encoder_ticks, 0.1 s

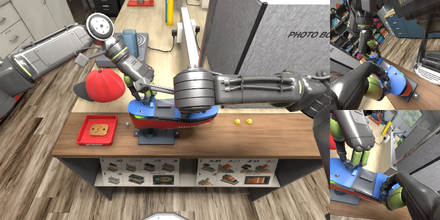R joints 84 25 -80 127 51 -113 105, 412 -61 1004, 4 -1 -100, 97 -25 4, 11, tips 16 34 124, 25 59 125, 6 60 124, -10 42 56, -22 41 51. L joints 84 32 -77 81 120 -83 -67, 468 75 1005, -3 -4 -100, 42 91 -5, 12, tips 16 -33 124, 23 -60 125, 6 -60 125, -10 -43 56, -22 -42 51. Torso joints 422. Base. Head 0 50. Camera 100 0 1386, 64 0 -77, 0 -100 0
2999,2334,1134,3491,2629,762,3242,11,16,34,124,25,59,125,6,60,124,-10,42,56,-22,41,51,3004,2412,1169,2965,3411,1104,1289,12,16,-33,124,23,-60,125,6,-60,125,-10,-43,56,-22,-42,51,422,0,0,2048,2047,2617

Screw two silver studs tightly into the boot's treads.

3007,2336,1127,3492,2634,769,3244,0,16,37,123,24,58,125,6,59,124,-11,43,56,-21,41,52,3005,2412,1169,2964,3410,1106,1294,0,16,-36,123,23,-59,124,6,-59,124,-10,-43,56,-21,-42,51,421,0,0,2048,2048,2617
